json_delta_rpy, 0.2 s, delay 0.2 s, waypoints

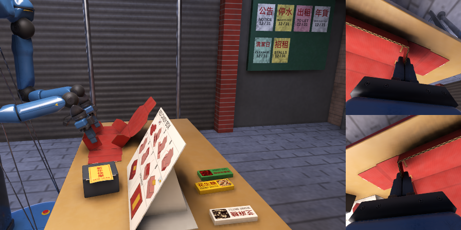R 450 -140 64, 41 1 -91, 15 99 8, 6. L 441 120 63, 41 1 -91, -21 97 -8, 6. Base. Camera 607 -1351 502, 19 95 -26, 98 -19 1

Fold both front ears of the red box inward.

{"right": {"position": {"x": 0.5, "y": -0.2, "z": -0.3}, "rotation": {"roll": -0.2, "pitch": 0.2, "yaw": 0.0}, "grip": 0.43}, "left": {"position": {"x": 0.1, "y": -0.7, "z": 0.2}, "rotation": {"roll": 0.2, "pitch": -0.1, "yaw": 0.0}, "grip": 0.43}, "base": {"forward": 0.7, "left": -0.3, "turn_left": 0.0}}
